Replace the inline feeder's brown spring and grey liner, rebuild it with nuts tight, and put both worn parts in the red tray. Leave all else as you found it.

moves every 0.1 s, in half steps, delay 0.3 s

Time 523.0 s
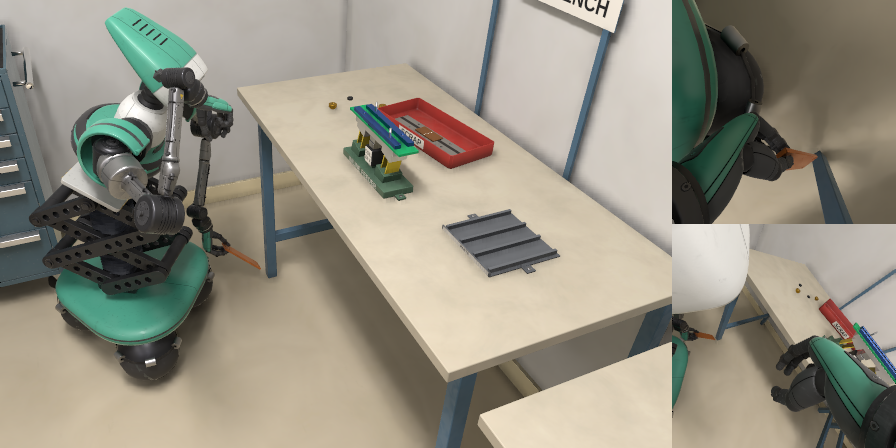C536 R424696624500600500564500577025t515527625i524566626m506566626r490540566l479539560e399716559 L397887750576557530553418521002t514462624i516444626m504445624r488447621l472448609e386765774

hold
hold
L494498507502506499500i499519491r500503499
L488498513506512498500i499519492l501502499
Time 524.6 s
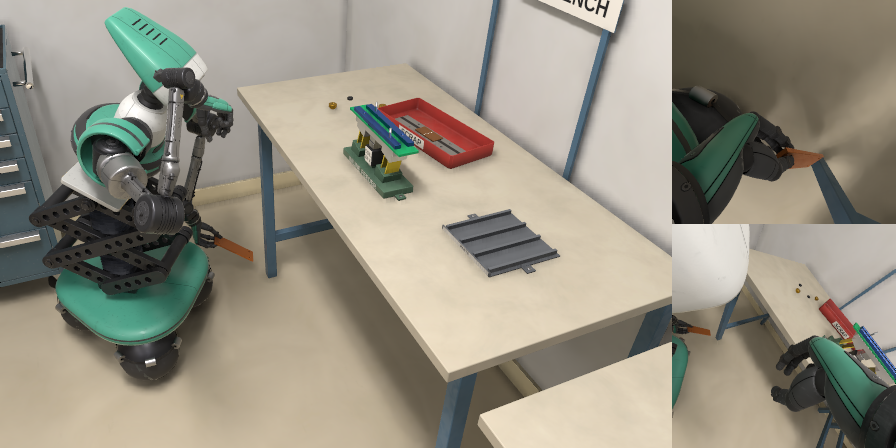C536 R424696624500600500564500577025t515527625i524566626m506566626r490540566l479539560e399716558 L387885760585552512553416492003t515463624i524446626m504445624r487446622l473449610e382764776

L477490519508520499500
L477490519508520499500
L476490517506520500500m500503499e499498503
L475490518506520500500
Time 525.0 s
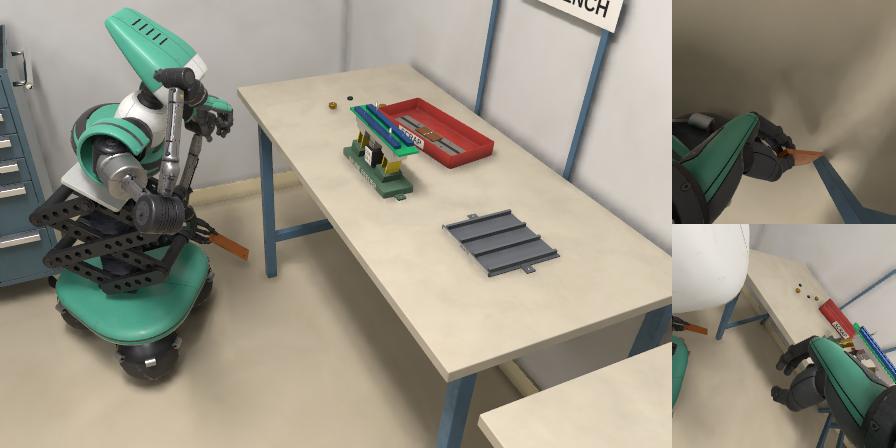C536 R424696624500600500564500577025t515527625i524566626m506566626r490540566l479539560e399716558 L383883764586551503551416479003t516463624i526446626m504445624r487446622l473449610e380763777

L476490517506522498500
L474488516506522500500t501472488i494518492
L475488513506520500500
L476488515506520500500
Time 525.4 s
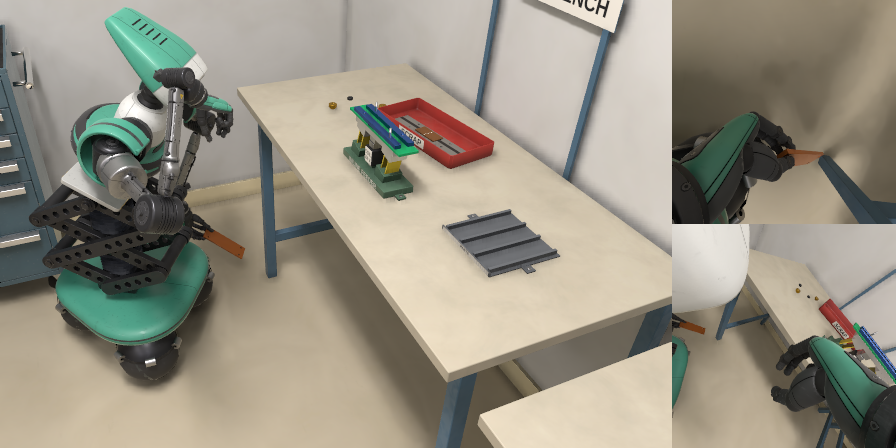C536 R424696624500600500564500577025t515527625i524566626m506566626r490540566l479539560e399716558 L378881767586551493547418468003t516463624i526446626m504445625r487446622l473448610e379762778

L473488514506520500500
L473488514506522500500
L474488512504522499500t505473488m500504498l499500500
L474486512504520499500
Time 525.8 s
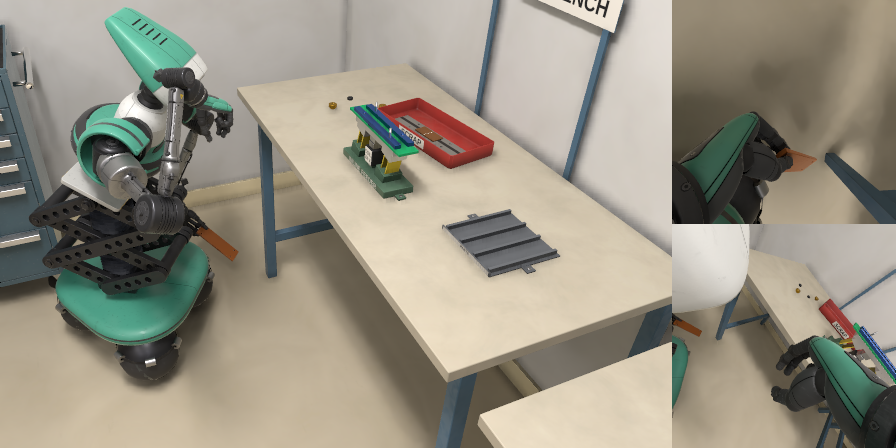C536 R424696624500600500564500577025t515527625i524566626m506566626r490540566l479539560e399716558 L373879770584552482541419458003t513462624i516445626m504445625r487447621l473450609e377761779

L472486510504520500500
L472486510504522500500e499500503
L474486510504520500500
L476488509504518500500i503521491
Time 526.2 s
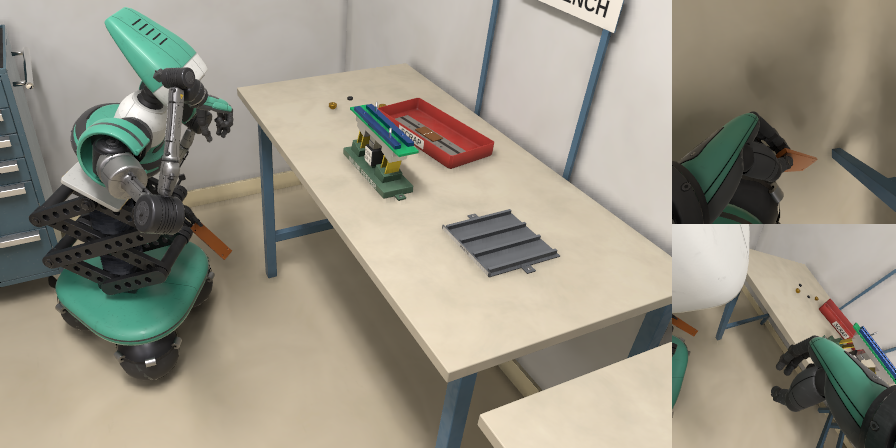C536 R424696624500600500564500577025t515527625i524566626m506566626r490540566l479539560e399716558 L367877772580553471534421449003t513462624i516445626m504445625r487447621l473450609e375760780

L482490509502514499500
L489494506502510499500
L494496502
hold
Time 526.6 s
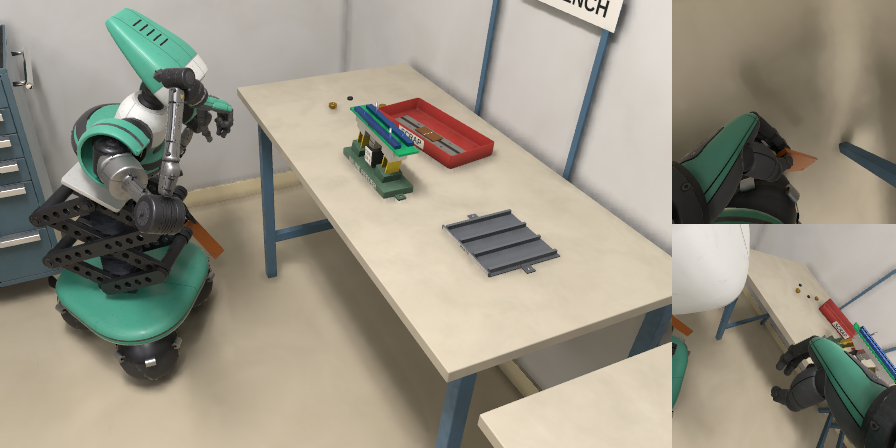C536 R424696624500600500564500577025t515527625i524566626m506566626r490540566l479539560e399716559 L361874774575555462527423442003t513462624i518445626m504445625r487447621l472450609e375760781

hold
hold
R498496501 L502496499
R496486501e491486499 L504488499499500498500e481478507
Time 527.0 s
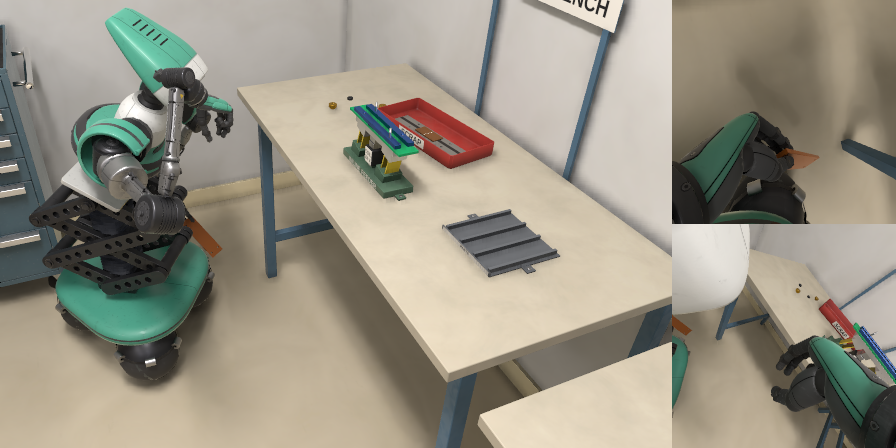C536 R424696624500600500564500577025t515527625i524566626m506566626r490540566l479539560e399716559 L360873775573555459524423440003t515463624i522445626m504445625r487446622l473449609e374760781

R496472501499500498500e482470498 L506478498e466458511
R494458500e474458499 L503466501499500498500e457442511
R494454500499500498500e474452499 L502456499e461438510
R497446499e475446503 L503446501e462430514
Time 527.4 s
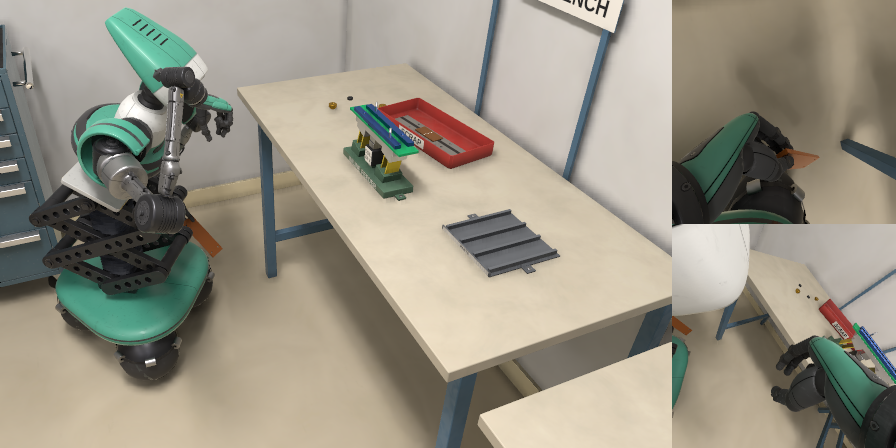C536 R424695624500600500564500577025t515527625i524566626m506566626r490540566l479539560e399715559 L360872774573555459524423441003t515463624i522445626m504445625r487446622l473449609e373758782

R500444500e475444503 L502446499e466430511
R500448500e475446503 L500448500e466436506
R500450500e475448501 L500450500499500498500m500503499r500502500e467440504
R500456500e475452501 L498454501e471446502
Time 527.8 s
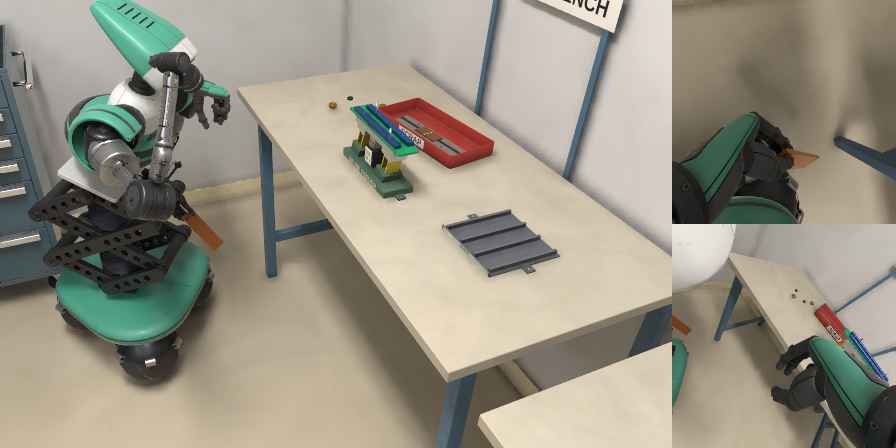C536 R423685624502600500564499577025t515527625i524566626m506566626r490540566l479539560e394705559 L361863774574554459523423441003t515463624i522445626m504445625r487446622l473449609e365745784

R500458500e477454502 L497456499e473448501
R500458500e477454502 L500456500e475448503
R500458500e477454502 L500458500t504473488r501504499e475450501
R500458500e480454503 L500458500e475450501
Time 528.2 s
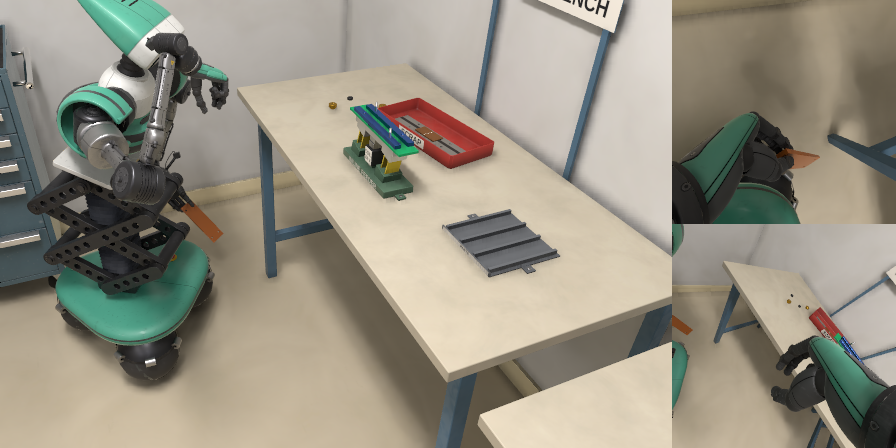C536 R423674624501600500564499577025t515527625i524566626m506566626r490540566l479539560e389693559 L361853774574553459523423441003t515463624i522445626m504445625r487446622l472449610e359732785

R500460500e480456503 L497458499e475452501
R500462500e480458503 L497460499e477454500
R502462499e482458502 L497460499e477454500
R502460499e484458504 L498458501e477452502
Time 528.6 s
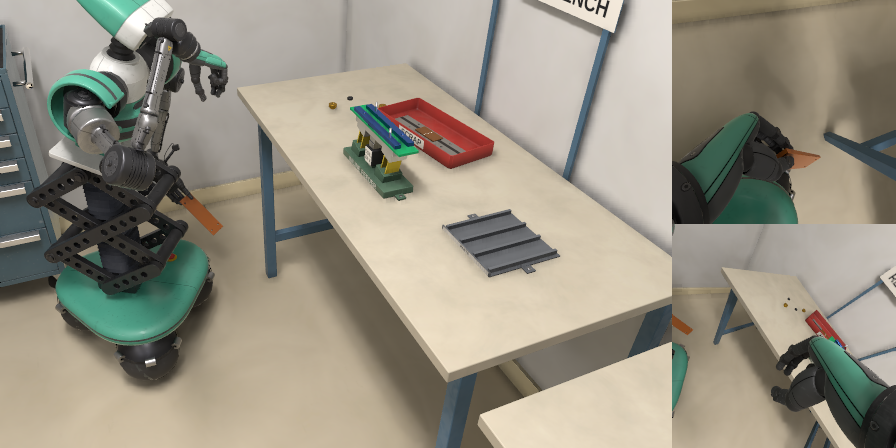C536 R423665624501600500564499577025t515527625i524566626m506566626r490540566l479539560e385683560 L362844774574553459523423441003t515463624i522445626m504445625r488447622l472449610e353722786

R502460499e485458506 L499458503e477452502
R500460500e485458506 L498458501501500502500e477452502
R500460500e484458504 L498460501e475452501
R502464499e484458504 L496460500e474454499
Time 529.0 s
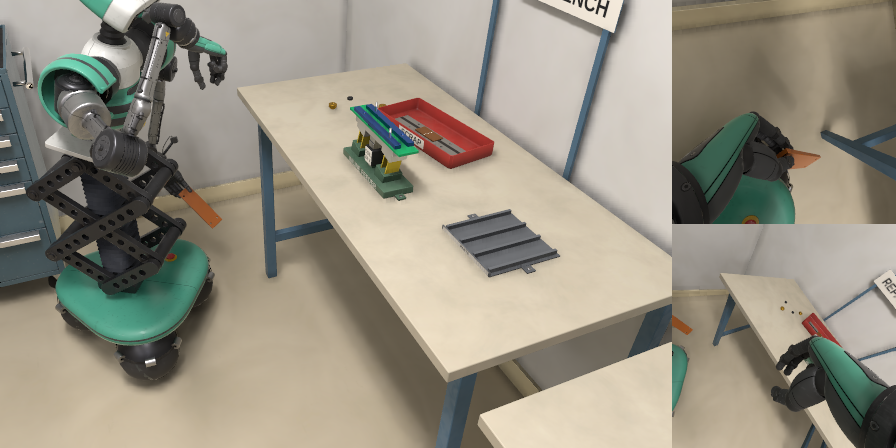C536 R424657624501600500564499577025t515527625i524566626m506566626r490540566l479539560e382674561 L361836774574553459523423441003t515463624i522445626m504445625r488447623l472449609e348712786

R504464499501500502500e485460506 L496460501t503473488l501501499e471456498
R502466499e484460504 L496464501e470458494
R502476499e484468502 L496472501e469466490
R502488499 L496484500e474480493
